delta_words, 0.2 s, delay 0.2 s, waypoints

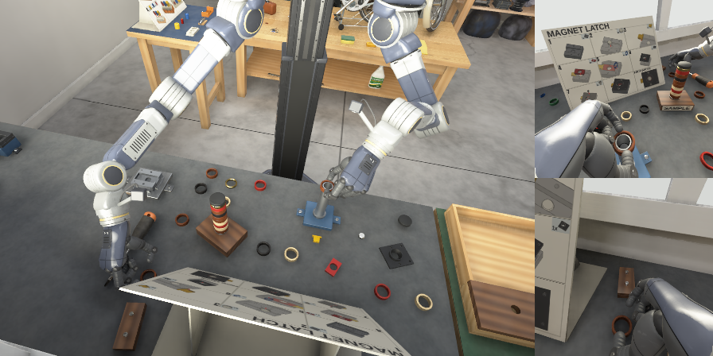R -247 673 278, 49 86 -15, -29 0 -96, 26, tips 17 19 106, 17 75 107, 6 43 74, -10 40 66, -22 39 60. L 173 570 465, -50 85 15, 30 0 95, 18, tips 17 -23 107, 17 -68 108, 7 -44 67, -10 -42 60, -21 -40 54. Base. Camera 703, 4 76 65, 100 -5 0

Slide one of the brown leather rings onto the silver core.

R away 1 close 1t500500500i500499500m500500500r500500500l501500500 L right 1 down 46 tipaway 0 close 3t499499499i500504498m500500499r500500500l500499499 B500500500
